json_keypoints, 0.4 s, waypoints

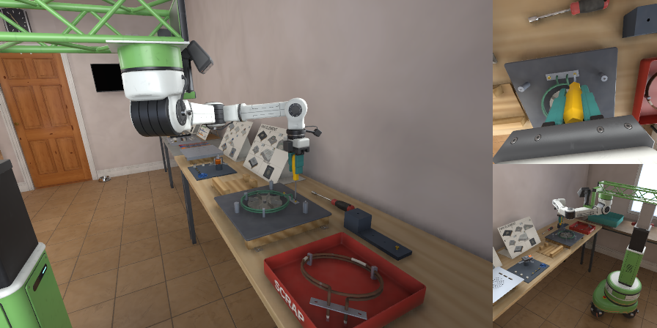R 789 68 184, 0 0 -100, 4 -100 0, 27. Base. Camera 281 -658 479, 37 88 -29, 91 -40 -5
{"arm": {"points": [788.9, 67.6, 303.7, 788.0, 91.0, 183.7, 790.0, 44.4, 183.7]}, "base": [0.0, 0.0, 0.000]}

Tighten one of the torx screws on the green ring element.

{"arm": {"points": [789.0, 67.7, 301.4, 793.6, 76.9, 181.4, 784.6, 58.8, 181.4]}}
